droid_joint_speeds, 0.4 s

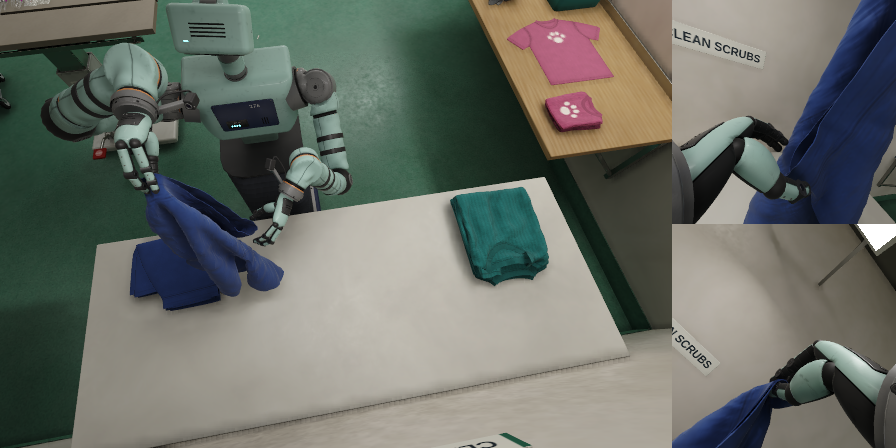R joints 128 52 -61 86 77 -97 91, 545 -76 723, 77 0 -64, 64 0 77, 0, tips 14 31 105, 19 42 105, 3 37 104. L joints 54 14 -6 119 70 -105 110, 510 15 414, 14 -87 -46, -99 -13 -6, 54, tips 13 -6 104, 17 -73 105, 3 -73 105. Torso joints 277. Base. Camera 823 171 1147, -37 6 -93, 16 99 0

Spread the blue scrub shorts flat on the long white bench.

[0.00, 0.00, 0.00, 0.00, 0.00, 0.00, 0.00, 1.00, 0.000, 0.000, 0.000, 0.000, 0.000, 0.000, 0.000, 0.000, 0.000, -0.03, -0.07, -0.08, -0.04, -0.15, 0.10, -0.06, 0.32, 0.000, 0.000, 0.000, 0.000, 0.000, 0.000, 0.000, 0.000, 0.000, 0.000, 0.000, 0.000, 0.000]
